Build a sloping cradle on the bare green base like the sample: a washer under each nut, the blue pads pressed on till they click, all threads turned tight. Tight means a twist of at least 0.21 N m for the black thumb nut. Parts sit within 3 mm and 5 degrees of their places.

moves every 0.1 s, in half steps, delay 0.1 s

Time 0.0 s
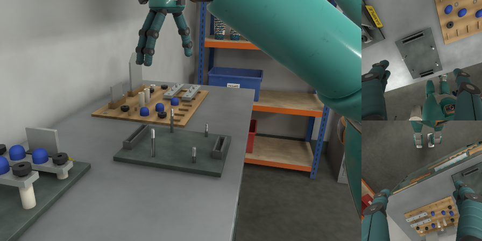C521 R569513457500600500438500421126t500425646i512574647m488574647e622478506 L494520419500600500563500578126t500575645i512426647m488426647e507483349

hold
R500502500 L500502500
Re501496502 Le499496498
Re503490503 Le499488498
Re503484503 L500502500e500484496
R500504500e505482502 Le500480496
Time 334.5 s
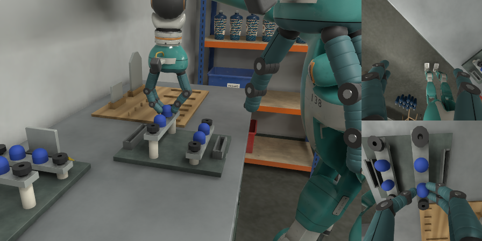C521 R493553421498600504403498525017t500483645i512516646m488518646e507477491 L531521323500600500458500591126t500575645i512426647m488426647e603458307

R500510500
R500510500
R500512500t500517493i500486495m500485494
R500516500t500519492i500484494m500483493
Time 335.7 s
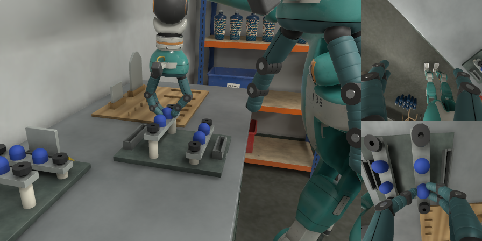C521 R493555421497600503403497525017t500484644i512516646m488519646e506478491 L531521323500600500458500591126t500575645i512426647m488426647e603458307

R497506499
hold
hold
hold
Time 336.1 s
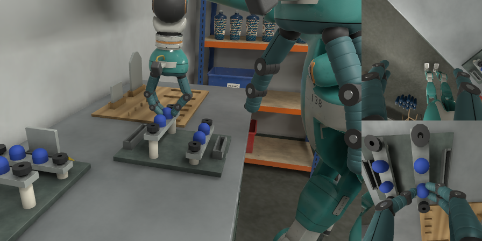C521 R493554421498600503403497525016t500483644i512515646m488518646e506478491 L531521323500600500458500591126t500575645i512426647m488426647e603459307

R498504501501500497500t500522490i500483493m500482494
Rt500510496i500492497m500492497
R500500500t500499500i500501500m500501500
R500496500t500498500i500502500m500502500
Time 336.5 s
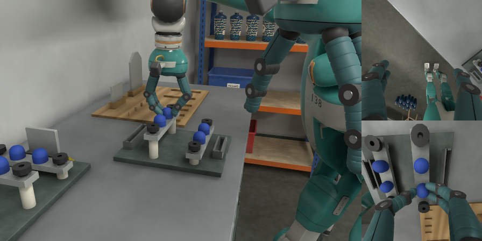C521 R493554421499600504403498525018t500483644i512516646m488518646e506478491 L531521323500600500458500591126t500575645i512426647m488426647e603459307

R499480503t500497500i500503500m500503500
R495464507t500497500i500503500m500503500
R483466529t500495500i500507500m500504500
R466478553t500495500m500504500
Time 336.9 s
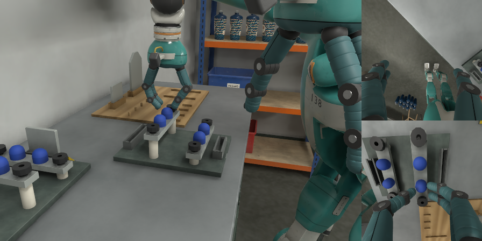C521 R492549422499600504403498525024t500479644i512519646m488522646e507477492 L531521323500600500458500591126t500575645i512426647m488426647e603459307

R450488574499500498500t500496501
R443494587t500497501e521500565
R438498596497500499500i500502501e524498562
R438500596
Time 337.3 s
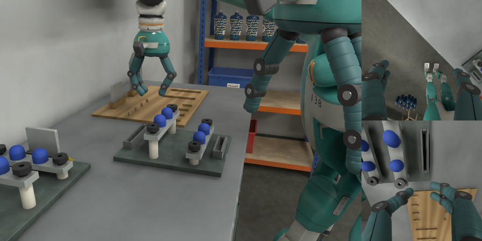C521 R481546440499600503403499525033t500474645i512524646m488525646e510476504 L531521323500600500458500591126t500575645i512426647m488426647e603459307

R437502598499502498500
R435502599
R435500599500500500500
R438500596500500500500
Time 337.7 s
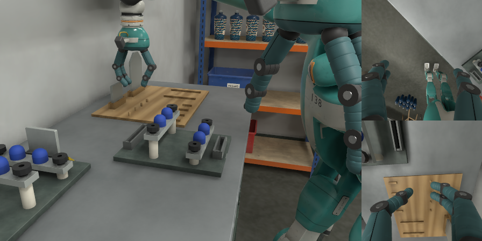C521 R466546461500600501403500526035t500474645i512526647m488525646e515478515 L531521323500600500458500591126t500575645i512426647m488426647e603459307

R439502593e507506514
R443506584500500500500e503504505
R450508574498500501500
R460514560
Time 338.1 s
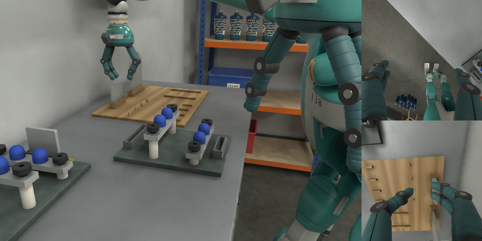C521 R453547481501600501403501526035t500474645i512526647m488525646e517479519 L531521323500600500458500591126t500575645i512426647m488426647e603458307

R472514543500500500500
R484516526
R492512511
hold
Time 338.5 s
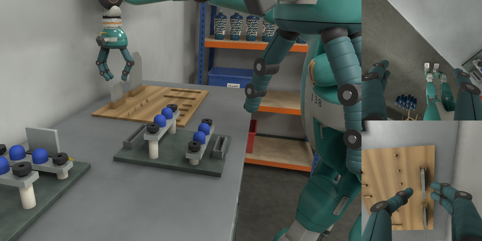C521 R448550490501600500403501526035t500474645i512526647m488525646e516482519 L531521323500600500458500591126t500575645i512426647m488426647e603458307

hold
hold
R500516500t500505500i500494499m500496500
R500532500499502503500
R499536498i500495500
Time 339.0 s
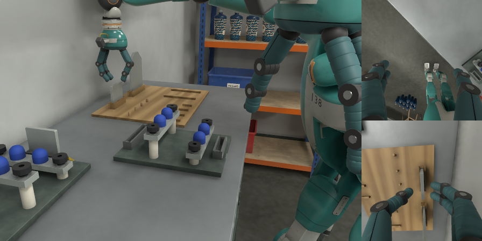C521 R448552490501600500403501526033t500474645i512525647m488525646e516483519 L531521323500600500458500591126t500575645i512426647m488426647e603458307

R500530500t500502499i500498499m500499500
R500518500t500508497i500494498m500494498
Rt500502500i500499500m500499500
Rt500506498i500496499m500496499
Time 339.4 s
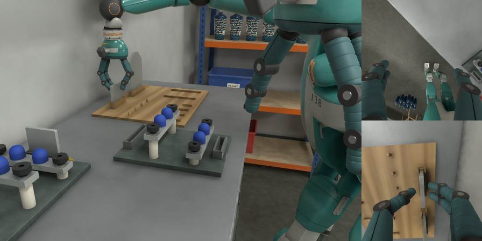C521 R448558489500600500404500527023t500480644i512520646m488521646e515485519 L531521323500600500458500591126t500575645i512426647m488426647e603459307

Rt500496502i500502502m500501502
Rt500501501i500498501m500499501
Rt500501502i500497501m500497501
Rt500503501i500495500m500495500
Rt500504500i500495500m500495500
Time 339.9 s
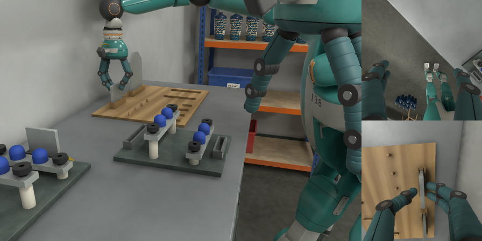C521 R447558489500600500404500527017t500483645i512516647m488517647e515485519 L531521323500600500458500591126t500575645i512426647m488426647e603458307

Rt500505500i500495500m500495500
Rt500505500i500495500m500495500
Rt500505500i500495500m500495500
Rt500505500i500495500m500495500
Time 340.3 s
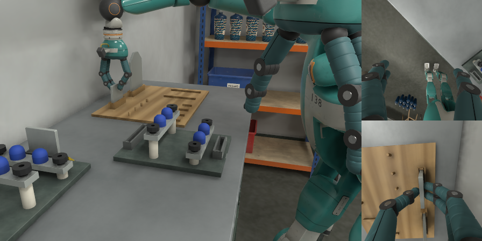C521 R447558489500600500404500527007t500488646i512511647m488512647e515485519 L531521323500600500458500591126t500575645i512426647m488426647e603458307

Rt500501500i500499500m500499500
Rt500510495i500492496m500493497
Rt500520489i500485492m500485493
Rt500526484i500479489m500480489
R500498500t500524485i500480490m500481490
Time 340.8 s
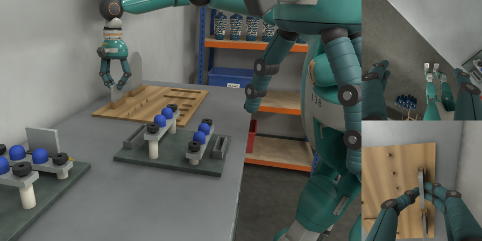C521 R447558490500600500404500527003t500490645i512510647m488510647e515485519 L531521323500600500458500591126t500575645i512426647m488426647e603459307

R500480500t500524486i500480490m500480490
R502458499
R504436496
R515426490e512466505
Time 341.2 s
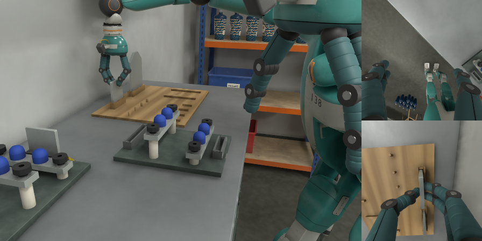C521 R448554490500600500404500527002t500491645i512510646m488510646e516484519 L531521323500600500458500591126t500575645i512426647m488426647e603458307

R547436472
R580456454
R599476442
R604494439
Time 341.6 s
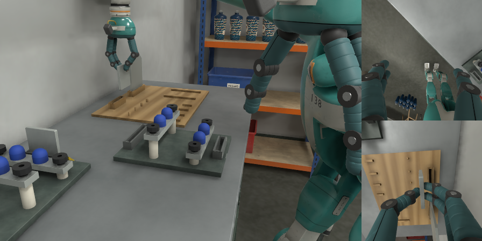C521 R457540484499600500404499527002t500491645i512510646m488510646e521477524 L531521323500600500458500591126t500575645i512426647m488426647e603459307

R605502437501498497500
R604500431
R600500423
R595500417e489488483
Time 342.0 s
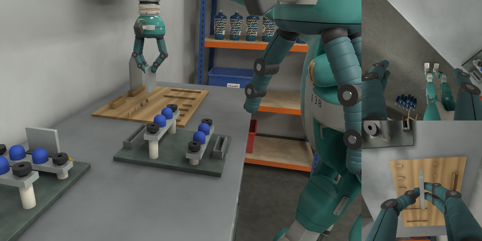C521 R481539470500600501403499526002t500491645i512510646m488510646e526475529 L531521323500600500458500591126t500575645i512426647m488426647e603459307

R588500412e478482464
R579500407
R574502401
R566500396
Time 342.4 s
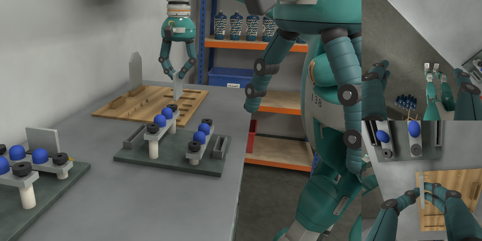C521 R500539451500600501403500526002t500491645i512510646m488510646e521472522 L531522323500600500458500591126t500575645i512426647m488426647e603459307

R559500390
R555500390e461486394
R551500392498498501500e471484392
R548504398
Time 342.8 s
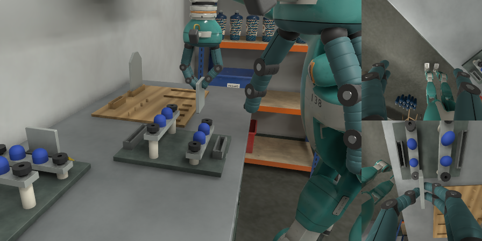C521 R514539427500600501403500526002t500491645i512510646m488510646e511470501 L531521323500600500458500591126t500575645i512426647m488426647e603459307

R539518416
R527534442
R515540468
R507536487
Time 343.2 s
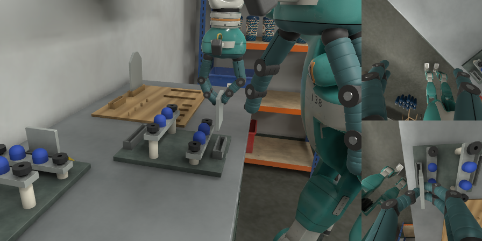C521 R523544408500600501403500525002t500491645i512510646m488510646e507471480 L531522323500600500458500591126t500575645i512426647m488426647e603459307

R501520497
hold
hold
hold
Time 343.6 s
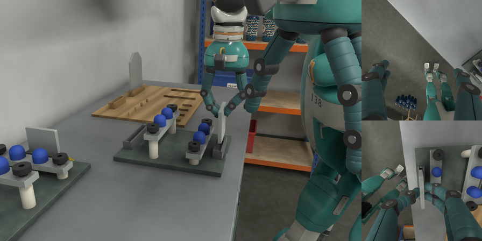C521 R524548407500600500403500525002t500491645i512510646m488510646e506473478 L531521323500600500458500591126t500575645i512426647m488426647e603458307

R500502500
R500508500499500503500
R502510499499500507500
R502510499
R500510500500502504500
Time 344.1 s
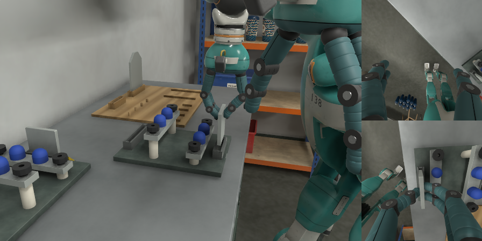C521 R524550407498600500403498525002t500491645i512510646m488510646e506473477 L531521323500600500458500591126t500575645i512426647m488426647e603459307

R500512500
R500510500500500500500
R500510500
R500510500
